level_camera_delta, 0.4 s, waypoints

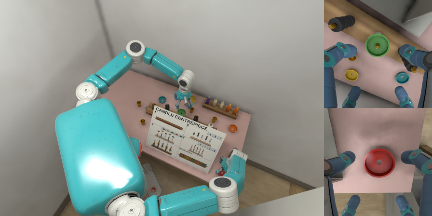R 358 1107 293, -1 100 0, 32 0 -95, 82, tips 0 -48 124, 48 0 123, 0 48 123, -47 0 123. L 123 942 644, 1 100 0, -65 0 -76, 78, tips 0 45 123, 45 0 123, 0 -45 123, -45 0 123. Base. Camera 1177, 0 84 54, 100 0 0

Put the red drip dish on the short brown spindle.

R503545498500500500487t500505500i493500500m500492500r507500500 L500500500500500500501t500500500i500500500m500499500r500500500 B500500500
